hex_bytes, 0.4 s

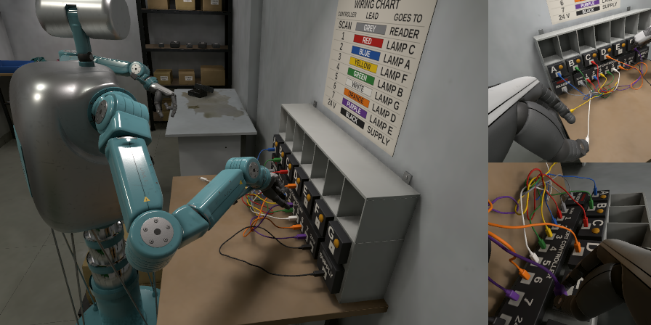R 141 514 742, 67 74 -9, 13 0 99, 1, tips 16 34 124, 17 57 125, 6 45 63. L -305 403 1198, 11 86 -50, -99 8 -8, 16, tips 15 -25 124, 16 -68 125, 6 -43 74. Base. Camera 692, 1 46 89, 100 -3 0

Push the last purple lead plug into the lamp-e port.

7F898A8C55F08075B4FFF800800800800800800800800800800800800800800800D49800800800800800800800800800800800800
